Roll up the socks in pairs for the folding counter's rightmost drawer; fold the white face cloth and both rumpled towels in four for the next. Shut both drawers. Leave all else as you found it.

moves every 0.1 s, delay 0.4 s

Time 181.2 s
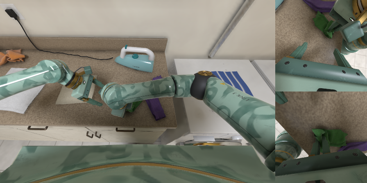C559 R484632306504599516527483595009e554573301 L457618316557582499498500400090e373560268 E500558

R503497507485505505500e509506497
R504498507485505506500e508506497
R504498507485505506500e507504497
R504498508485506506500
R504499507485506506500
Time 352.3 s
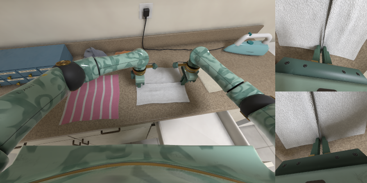C559 R571640351500600500494500600006e597582284 L502640347500600500506500400007e446567305 E500558

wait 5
R501503500
L500503500
hold
R501502499
hold
L500502499
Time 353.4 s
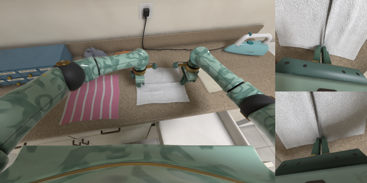C559 R571640351500600501494499600006e598582283 L502640347500600500506500400007e446567305 E500558

R500503500
hold
R501502500
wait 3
L500503500
hold
hold
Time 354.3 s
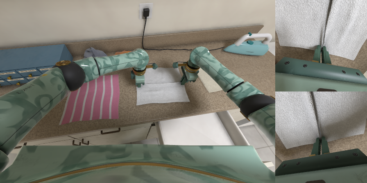C558 R571640351500600501494499600006e598582283 L502640347500600500506500400007e446567305 E500558

hold
hold
L500502499
hold
hold
hold
L500503500
hold
hold
L500502500
hold
hold
hold
L500503500
hold
hold
L500502500
hold
hold
hold
L500503500
hold
hold
L500502500
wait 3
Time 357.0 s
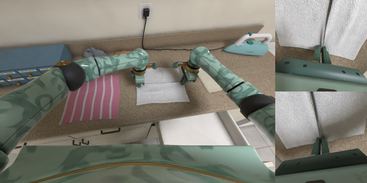C558 R571640351500600501494499600006e598582283 L502640347500600500506500400007e446567305 E500558

L500503500
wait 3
R500499500 L499499500
R501494500 L499494500
R501488500 L500488500
R500482499 L500481499
R500478499 L499478499
R500477500 L499477500
R500476501 L500476501
R500477501499500499500 L500476501
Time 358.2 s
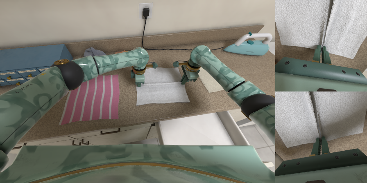C559 R571637350500600500494500600006e599580283 L502637346500600500506500400006e444564306 E500558

R501476501 L499476501
R500477502 L499477502
R500476503 L499477503
R500477504 L500477504
R500477505 L500477506
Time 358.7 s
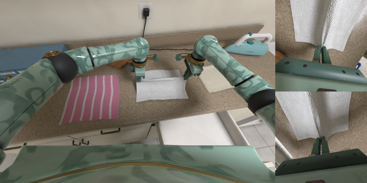C559 R571625351501600500495500600006e601575286 L502625347500600500506500400006e441558308 E500558

R500478507501500501500 L499478507501500500500
R499479510503500501500 L499479509503500501500
R499480512504500500500 L499480512504500501500
R499481513504500500500 L499481513504500500500
R499483512504499500500 L499483513504500500500
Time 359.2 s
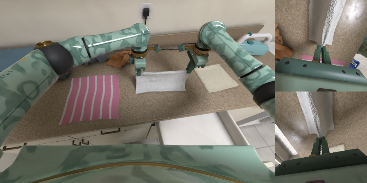C559 R571613353500600500495500600006e602569289 L502613349500600500506500400006e441552310 E500558

R499487509504499500500 L499487510504500501500
R500490507 L499491506
L499495503
R500498501 L499498501501500500500
hold
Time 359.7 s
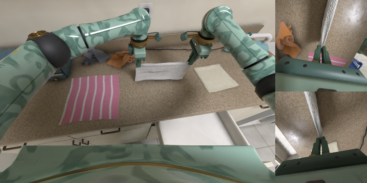C559 R570603359500600507494493600006e601565292 L502603355500600506506506400006e442546311 E500558

hold
hold
hold
hold
hold
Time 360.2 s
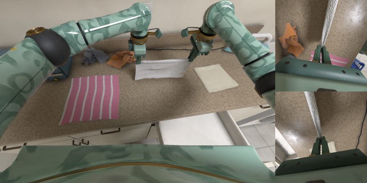C559 R570602361500600508494492599006e600564293 L501602357499600508506509401006e442546311 E500558

hold
hold
hold
hold
hold
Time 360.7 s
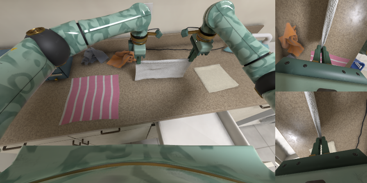C559 R570602361500600508494492599006e600564293 L501602357499600508506508401006e442546311 E500558

hold
hold
hold
hold
R500502498501500500500 L500502498
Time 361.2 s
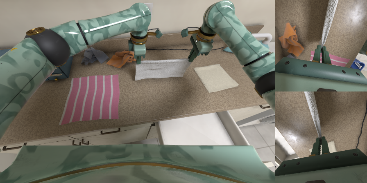C559 R570602361500600508494492599006e600564293 L501602357499600508506508401006e442546311 E500558

R500504496502500500500 L500504496501500500500
R501507493503501500500 L500507494502500500500
R501509491503501500500 L500509492503500500500
R501510490504500500500e507513488 L501510490504500500500
R501510489504500500500 L500510488504500500500
R501510487504500500500 L500510487504500500500
R501509487505500501500 L501509487505500500500
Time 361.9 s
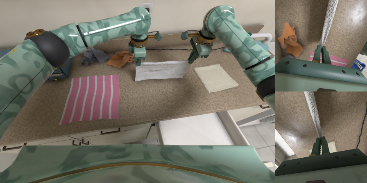C559 R571605358500599511495489599006e603567290 L502605355499599511506511401006e440548311 E500558

R501508486505500501500 L501507486505500501500
R501507486505500500500 L501507485505500501500
R501507486505500500500 L500507486505500500500
R501507486505500500500 L500507486505500500500
R501508486504500500500 L500508486504500500500
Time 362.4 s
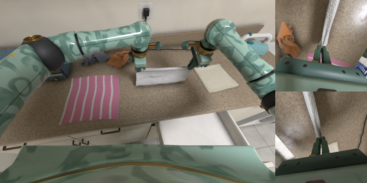C559 R571610352499598519495481598006e608573282 L502610348499598519506519402006e436550310 E500558

R501509487504500500500 L501509487504500501500
R501510487505500501500 L501510488505500501500
R501510488505500501500 L501510488505500500500
R501510488505500500500 L500510488505500500500
R501511488505500500500 L500510488505500501500
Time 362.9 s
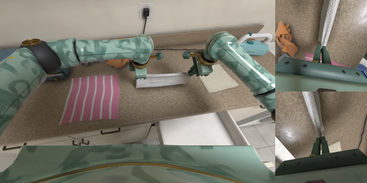C559 R571614345499596527495473596006e613576273 L502614341499596527505527404006e433553310 E500558

R501511488504500500500 L500511488504500501500
R501511488504500500500 L501511488504500500500
R501511489505500500500 L500511489505500500500
R501511489505500500500 L500511489505500501500
R501510488505500501500 L501510488505500501500
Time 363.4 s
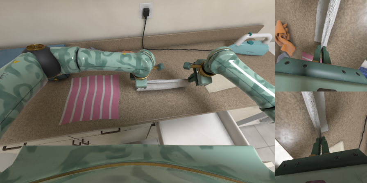C559 R572620339498594535495465593006e617578264 L503620335498594535505535406006e433556309 E500558

R501510488505500501500 L501510488505500500500
R501511488505500500500 L501511488505500500500
R500511489504500500500 L500511488504500501500
R501511489504500500500 L500510488504500501500
R501511488505500500500 L500511488505500500500
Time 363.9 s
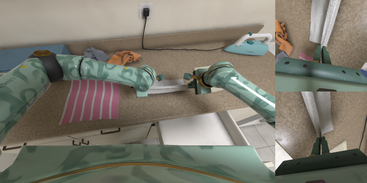C559 R572625333497590543495457590006e621579255 L503625329498591542505543410006e433560308 E500558

R501511488505500500500 L500511489505500500500e505507498
R501510488504500500500 L500511489505500500500
R501511489504500500500 L500511489504500501500
R501511489505500500500 L501511488504500501500
R501510489505501500500e501502483 L501510489504500501500
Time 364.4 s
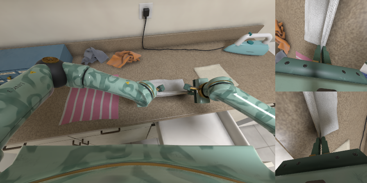C559 R572631327497587550495450586006e623579247 L503631323498587549505550413006e435565306 E500558

R501509490504501500500e500502485 L500509489504500500500
R500507492503500500500e500501489 L500507492503500500500
R500505494502500500500e501500493 L500505494503500500500
Re501500496
hold
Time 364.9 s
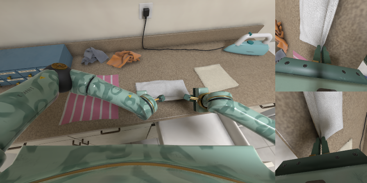C559 R573637322497583556496444582006e624580240 L504637318497583556504556417006e438569304 E500558

hold
hold
R501499499500500500505 L500499500500499500505
R501499499500499500508 L500498500500499500508
R500498498 L500498499
R500498498500500500507 L499498498500500500507
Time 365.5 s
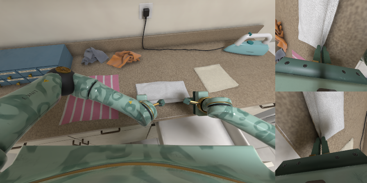C559 R573638320497582558496442582006e624580238 L504638316497582557504558418006e439571303 E500558

R500497497 L499498497
R500497495500500500507 L500497496500500500507
R500497494 L501497494
R500498493 L501497493
R500497493 L500497492
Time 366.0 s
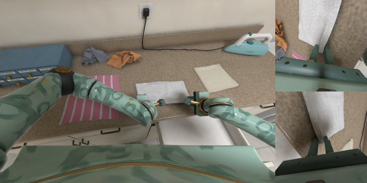C559 R573638319497582557495442582021e625579237 L504638316497582557505557418021e439571303 E500558

R500497492 L500497492
R501497491 L500498491
R501497491500500500503 L501498492500500500503
R500498494 L501498494
hold
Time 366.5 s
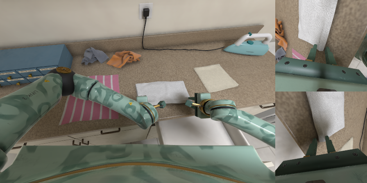C559 R573636316497582558495442582028e626577236 L504636312497582557505557418028e440571303 E500558

hold
hold
hold
hold
R500494498499500500500 L499494497499500500500
R500489496498501501500 L499489495498500500500
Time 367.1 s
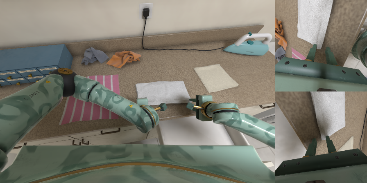C559 R573636314497582557495442582031e627575234 L504635310497582557505557418031e440572303 E500558

R500491496 L499491496e493513493
R500497498499500500500 Le488534480
Le487544471
L499500501e490543467
Le494540464
Le497537462
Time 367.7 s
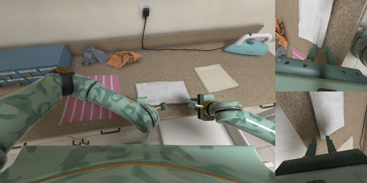C559 R573633312497583556496444583031e628573235 L504632308497583556505556417031e437577300 E500558

Le500533462
Le503530462
Le506526462
L499500500e508523462
Le510520462
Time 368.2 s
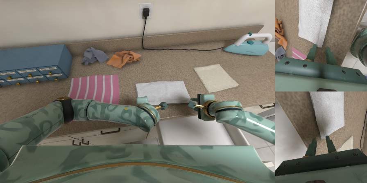C559 R573633312497583556496444583031e628573235 L504632309497583555505555417031e434597282 E500558

Le512517463
L500500499e514513464
R499496499499501500503 L499496498500500500503e515510468
R498488497497503500500 L496488495498499500500e513506477
R496482497495506501504 L493481494497499499500e509503487
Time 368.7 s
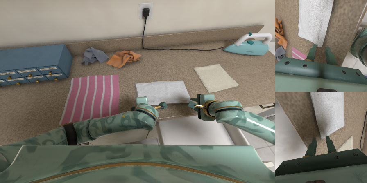C559 R573633312497583556496444583031e628573235 L504632309497583555505555417031e438608262 E500558

R493484501493509501500 L488482497496499498500e503502492
R490489505492512502500 L483486500496498497500e500502492
R488492509493514502500 L481488503496498497500e498502493
R488494510493515502505 L480490504496498497503
R488495510493515502500 L480490504497498497500
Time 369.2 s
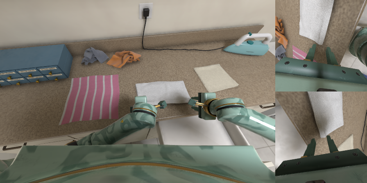C559 R572628312499586552501448586037e627575238 L502627307498585552506552415034e443612252 E500558

R488494510492515502500 L479490504497497497500
R487494510492515502500 L479490504497497497500
R487494510493515501505 L480491504497498496500
R488495510493515501500 L480491504496498496500
R488494510493515502500 L480490505496498497503
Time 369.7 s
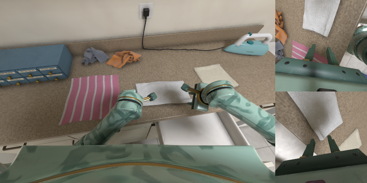C559 R566624316507592539526460588042e616587251 L492621309501589546512546412037e442612248 E500558

R487495509494515502500 L480490505496498497500e512499498
R489497507495513502500 L483492505497498497500e502499504
R493498504 L490495503e486499512
R498499501499502500503 Le472498519
Le464495524
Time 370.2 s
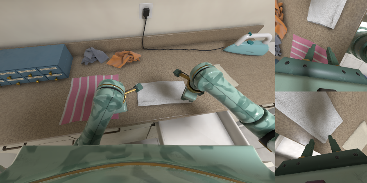C559 R560621322513596524550473582047e606589266 L481616311506591540518538409040e446613245 E500558

L501500500e461491528
Le459487532
Le457481535
Le458476536
Le462471537
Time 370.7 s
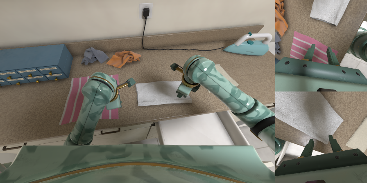C559 R558621323514597520558476578050e604588270 L478615312507592539520537409040e433611255 E500558

L501499499e466468536
Le471465534
R497500501500504501500 L496498501499500498500e472466527
R492502504498510503500e496496511 L487495504497499497500e473474514
R487503505497514504504e494493516 L481492507496499496500e475482502
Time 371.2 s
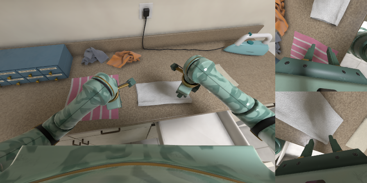C559 R558621323514597520558476578050e604588270 L478615312506592539520537409040e413598273 E500558

R486504506497516504500 L480491508495499495500
R486504505498516504500 L480492508495498495503
R486504505498516504500 L480492508496498495500
R486504506498516504504 L480492508496498495500
R486505505497516505500 L480492508496498496500
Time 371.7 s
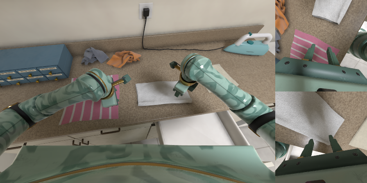C559 R554622325513598515570480569054e602587275 L472612314509593535523532408040e400586279 E500558

R486504505497516505500 L480492508495498496500
R486504505498516504500 L480491508495498495500
R486505506498516504504e486504505 L480491508496498495500
R486505506498515504500 L479492508496498496500
R486505505498515504500 L480492508496498496500e489493492
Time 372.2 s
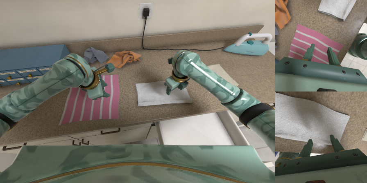C559 R547625328509599507588489546058e596587280 L462608319516595528529523407043e390580275 E500558

R487503506498515504500 L482492508496498496500
R489503505498512504500 L485494506497499497500
R492502503499509503500 L488495504498499498500
R495501501500506502503 L493497502499499498500
R498500500 L497498501499500499500
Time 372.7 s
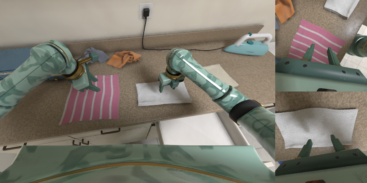C559 R539627331503600502598497520062e589588283 L451604323523595521534512407043e383575271 E500558

R500500500500500500500
hold
hold
hold
hold
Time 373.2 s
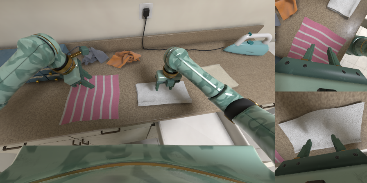C559 R536628333499600500600501507065e588588284 L447602325526595518535508407043e381573270 E500558

R501503500
R501507500500500500497
R501512501
R501515501
R502517501
R502517501
R501514502e495508494
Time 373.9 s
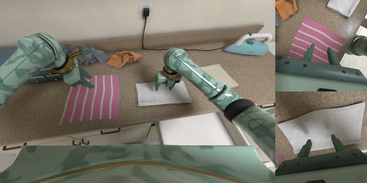C559 R537630333500600500600500508062e587589283 L447602325526595518535508407043e381573270 E500558

R501510501
hold
hold
hold
hold
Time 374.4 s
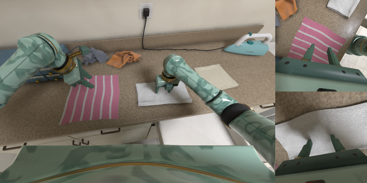C559 R537639334500600500600501508062e585593280 L447602325526595518535508407043e381573270 E500558

R500501500
R500502500
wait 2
R501502500500500500490
R501502500500501500490
hold
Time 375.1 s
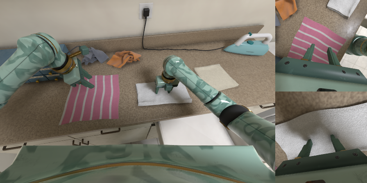C559 R537639334500600500600500508062e585593280 L447602325526595518535508407043e381573270 E500558

R500502499500500500504
R500502499500500500497
hold
hold
hold
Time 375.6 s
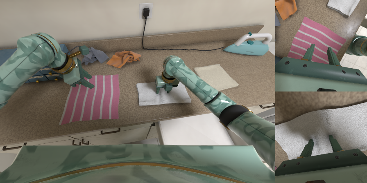C559 R538639334500600500600500507056e585593280 L447602325526595518535508407043e381573270 E500558

R500503500500500500492
hold
R500502499500500500503
hold
R500502499500500500492
hold
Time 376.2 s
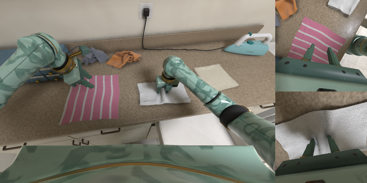C559 R538639334500600500600500507042e585593280 L447602325526595518535508407043e381573271 E500558

R500502499500500500503
hold
R500503500499500500490
R500503500499500500490
R500502499500500500490
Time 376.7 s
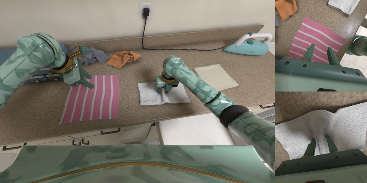C559 R538639334500600501600500507038e585593280 L447602325526595518535508407043e381573270 E500558

hold
hold
hold
R500502499500500500504
hold
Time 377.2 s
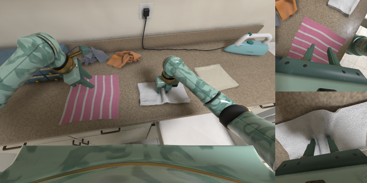C559 R538639334500600501600500507039e585593280 L447602325526595518535508407043e381573270 E500558

R500503500499500500491
hold
R500502499
R500502499500500500503
R500502499500500500496
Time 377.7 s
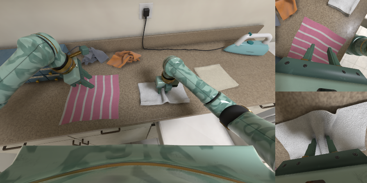C559 R538639334500600501600500507033e585593280 L447602325526595518535508407043e381573270 E500558

hold
hold
hold
R500503499500500501493
hold
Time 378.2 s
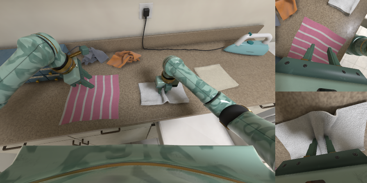C559 R538639334500600500600500507021e585593280 L447602325526595518535508407043e381573270 E500558

R500502499500500500500
hold
R500502500500500500494
hold
hold
